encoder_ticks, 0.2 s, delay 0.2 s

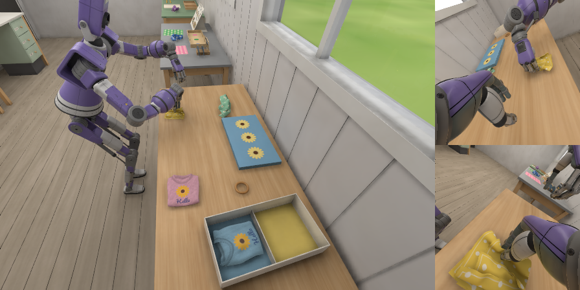R joints 69 31 -52 94 77 -76 -43, 456 -44 18, -7 -4 -100, 0 100 -4, 2, tips 15 36 126, 21 53 126, 4 53 127, -13 47 122. L joints 70 49 -38 107 78 -75 -20, 500 161 133, 0 0 -100, -50 87 0, 36, tips 15 -21 124, 21 -73 125, 4 -72 125, -12 -73 121. Torso joints 421. Base. Camera 507 -1253 841, 15 70 -70, 98 -18 4
2836,2395,1453,3113,2924,1180,1555,2,15,36,126,21,53,126,4,53,127,-13,47,122,2850,2607,1616,3265,2935,1199,1824,36,15,-21,124,21,-73,125,4,-72,125,-12,-73,121,421,0,0,2048

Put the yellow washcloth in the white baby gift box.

2842,2402,1459,3126,2931,1169,1563,0,16,54,121,20,44,123,4,46,124,-13,48,122,2853,2606,1616,3267,2935,1196,1828,37,15,-21,124,21,-73,125,4,-72,125,-12,-73,121,421,0,0,2048
